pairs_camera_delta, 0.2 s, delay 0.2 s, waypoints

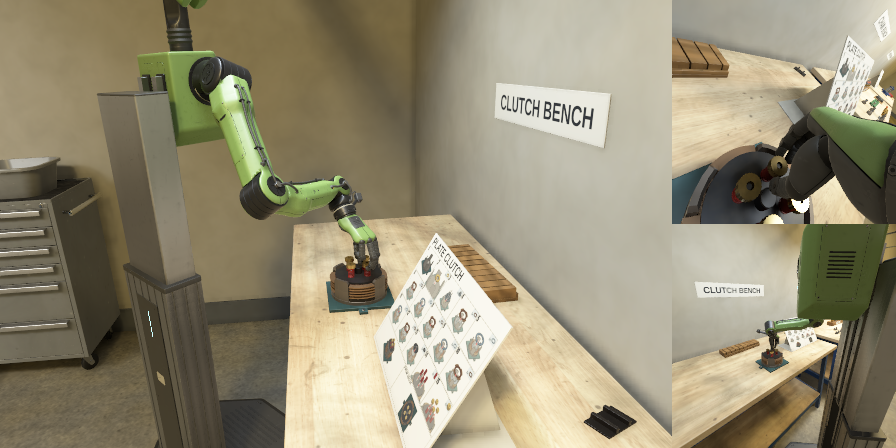R 83 109 1349, 7 95 30, 58 21 -79, 27, tips 15 26 125, 24 68 125, 6 68 126, -10 41 66. Base. Camera 646, -5 -95 -32

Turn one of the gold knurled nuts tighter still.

position x=-6 y=-26 z=+8 rotation rx=-0.3 ry=-6.9 rz=-2.0 grip=+1 thumb thumb_x=+0 thumb_y=+0 thumb_z=+0 index index_x=+0 index_y=+0 index_z=+0 middle middle_x=+0 middle_y=+0 middle_z=+0 ring ring_x=+0 ring_y=+0 ring_z=+0 | base forward=+0 left=+0 turn_left=+0.0
